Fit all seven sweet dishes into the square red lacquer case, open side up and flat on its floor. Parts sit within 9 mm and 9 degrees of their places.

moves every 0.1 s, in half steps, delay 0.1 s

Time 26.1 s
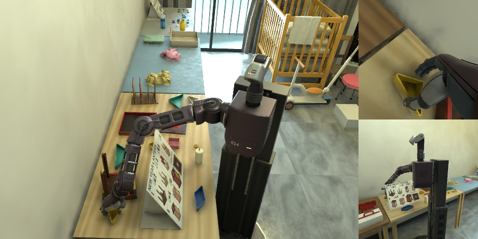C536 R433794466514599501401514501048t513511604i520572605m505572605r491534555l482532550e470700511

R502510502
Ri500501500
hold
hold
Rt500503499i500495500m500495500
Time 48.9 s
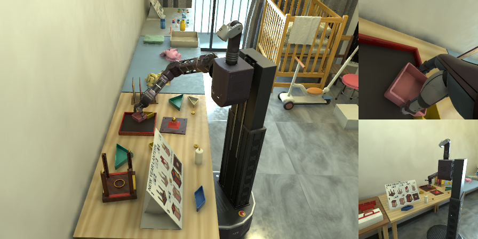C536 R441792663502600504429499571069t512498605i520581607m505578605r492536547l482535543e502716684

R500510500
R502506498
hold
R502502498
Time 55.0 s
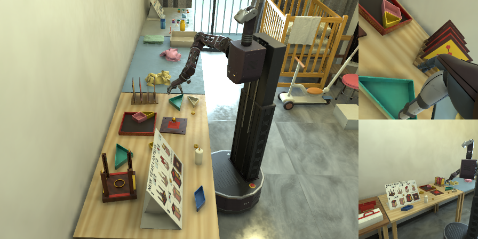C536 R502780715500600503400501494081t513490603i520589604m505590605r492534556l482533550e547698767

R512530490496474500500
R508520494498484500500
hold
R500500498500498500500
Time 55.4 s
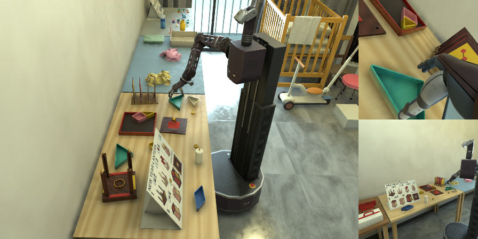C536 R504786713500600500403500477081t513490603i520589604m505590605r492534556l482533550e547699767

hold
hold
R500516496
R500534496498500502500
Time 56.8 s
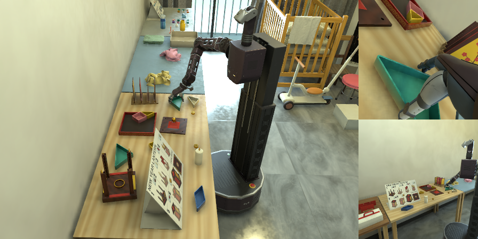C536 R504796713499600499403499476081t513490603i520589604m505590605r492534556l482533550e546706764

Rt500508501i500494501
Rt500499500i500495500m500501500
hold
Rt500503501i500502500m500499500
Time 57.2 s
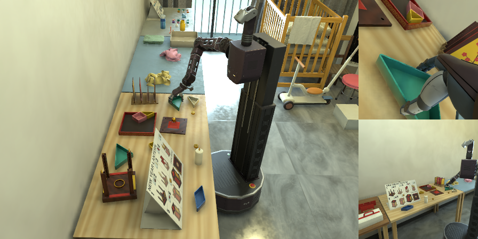C536 R504796713499600499403499476076t513496604i520582606m505587605r492534556l482533550e546706764

Rt500513502i500498501m500495501r500500499l500500499
Rt501523501i499492501m500490500r500500497l500500498
Rt501527499i499487501m500486500l501500498
Rm500485500l501500498
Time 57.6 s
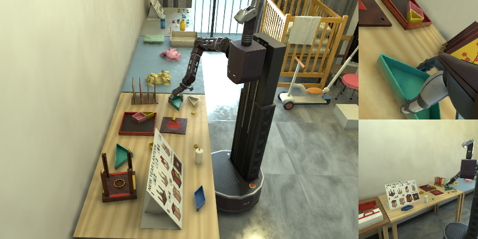C536 R504796713499600499403499476072t513499605i520581606m505587605r492534554l482533549e546706764

Rr500500498l501500498
Rt500524499r500500498
R500486498r500500498l500500498
R498462494
R489440482r500500498l500500498
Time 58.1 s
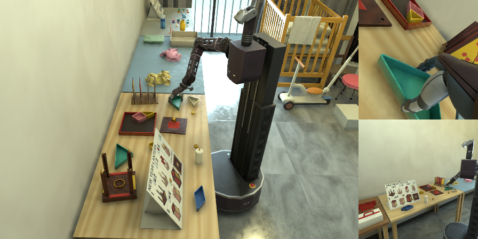C536 R504795713500600499403499476070t513500605i520581606m505586605r492534551l483533546e546706765

R479424465
R466428445r499500498l500501498
R452442423500498498500
R441460408500494498500
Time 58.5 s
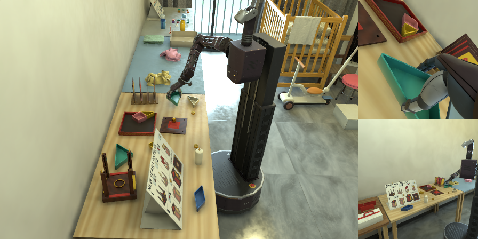C536 R500782707499600499403499476070t513500605i520581606m505586605r492534549l482533544e545701765

R437474400500492498500r500501499l500501499e440536440
R435486400500492498500
R433492400498492500500
R433496400498492500500
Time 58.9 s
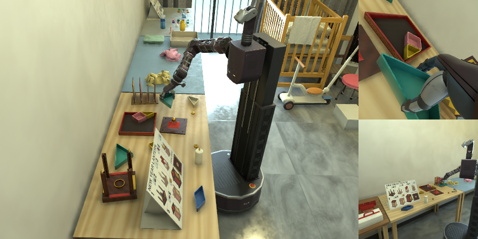C536 R488777688501600499404501472070t513500605i520581606m505586605r492534548l482535543e534708754

R433498400500494502500
R433502400500494502500r500501499
R433506400500492504500e453518399
R437512404502492504500
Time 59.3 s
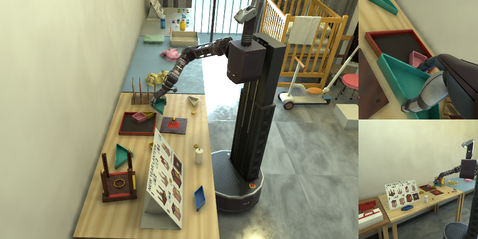C536 R474777668502600499406501467070t513500605i520581606m505586605r492535547l482535543e523715736

R441516408502494504500
R450520417500496502500
R462524435500498502500
R477520459500498502500
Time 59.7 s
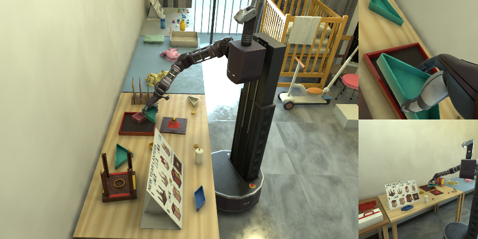C536 R462780650501600500407501463070t513500605i520581606m505586605r492535547l482535543e517718715

R491510480
R498502496
hold
hold
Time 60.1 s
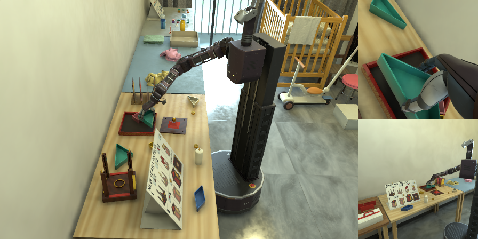C536 R458783644500600500408500462070t513500605i520581606m505586605r492535547l482535543e516719708

hold
R506500500504500504500
R510502502506498504500
R508506502506498504500
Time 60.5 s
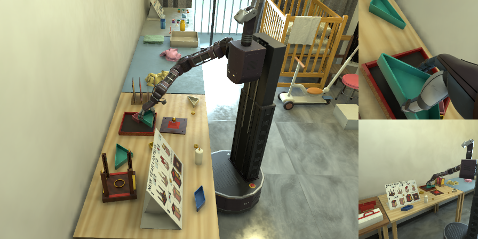C536 R458783645499600500408500462070t513500605i520581606m505586605r492535547l482535543e516719708

R504508502
R504510500
R504512498
R502512498
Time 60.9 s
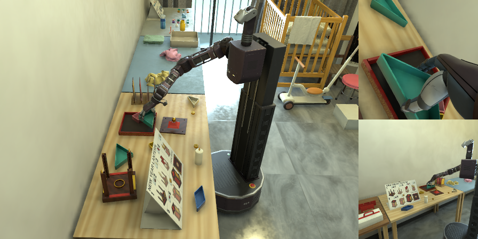C536 R459785645498600503408499461070t513500605i520581606m505586605r492535547l482535543e517720707

R502510498
R502508500
R502510500
R502510500
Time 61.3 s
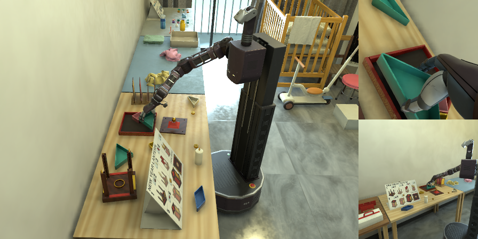C536 R459787645498600503408499461070t513500605i520581606m505586605r492535547l482535543e517722706

R502510498
R502510498
R502510500
R504510500
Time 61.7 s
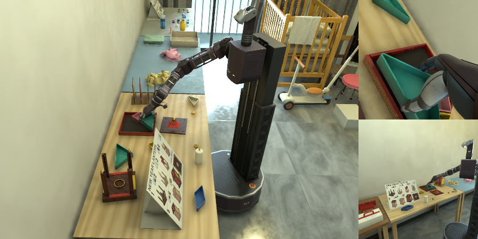C536 R459790645498600503408499461070t513500605i520581606m505586605r492535547l482535543e518723705

R502510500
R502510500
R502510500
R502510498
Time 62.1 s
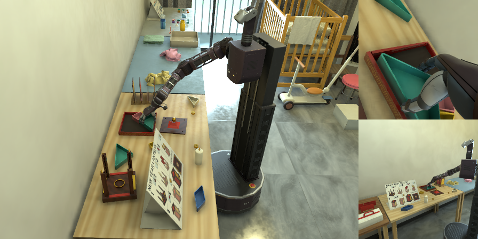C536 R459792645498600503408499461070t513500605i520581606m505586605r492535547l482535543e519724704

R502508498
hold
hold
hold
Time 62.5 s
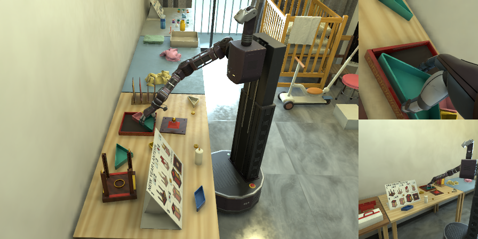C536 R459794645498600503408499461071t513500605i520581606m505586605r492535547l482535543e519725703

Rt500513501i500494501m499492501
R502498500t500501500i500499500m500499500
R502496500t500498500i500502500m500502500
R502490500t500497500m500503500
R504470500500496500500t500492499i500506499r500500501l500500501
R506446500500492500500t500492499i500506499r500499503l500499503e483470529
R510420504500478500500r500498506l500498506
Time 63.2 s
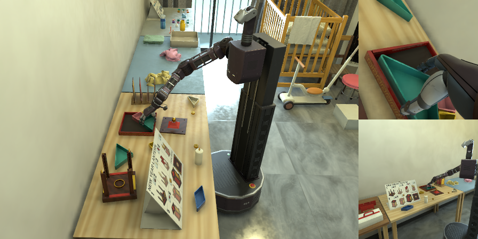C536 R459792645498600503408499460079t512495604i520584606m505589605r492535547l482535543e518724705

R516404506500464498500r500499505
R526394513498452498500l500500503
R537392519498444498500r500500503l501500501
R551402531498438498500r500500502l501500501
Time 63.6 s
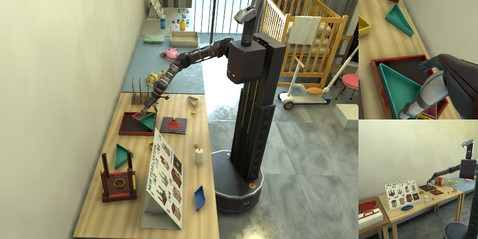C536 R462774646498600502419499442081t512490603i520589604m505589605r492534553l482533548e515714716

R563420542498434496500r500500502
R574448552498434496500l500500501
R580474558498434496500i500501500
R582494562500434496500
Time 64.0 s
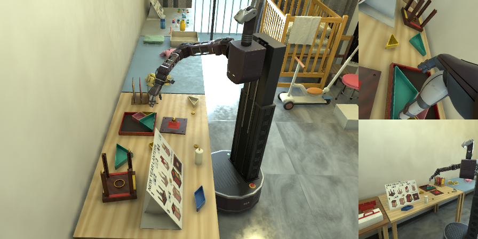C536 R473759654499600500451499413081t512489603i520589604m505589605r492534555l482533549e516703732

R580508562500432496500
R578518560500432496500
R576524558500432496500
R574526560500434498500e525498533
